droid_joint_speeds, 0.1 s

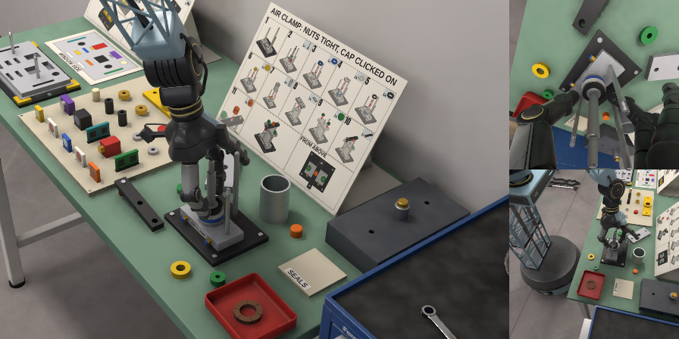R joints 40 37 31 122 -65 29 8, 623 -189 87, 14 -20 -97, 82 58 0, 50, tips 0 -38 176, 30 116 164, 0 35 178, -30 115 164. Torso joints 570. Base. Camera -7 -1116 981, 50 63 -60, 80 -60 4

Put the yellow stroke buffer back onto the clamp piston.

[0.25, -0.22, 0.31, -0.02, 0.39, 0.22, -0.39, 0.67, 0.000, 0.000, 0.000, 0.000, 0.000, 0.000, 0.000, 0.000, 0.000, 0.000, 0.016, -0.011, 0.015, 0.000, 0.000, 0.00]
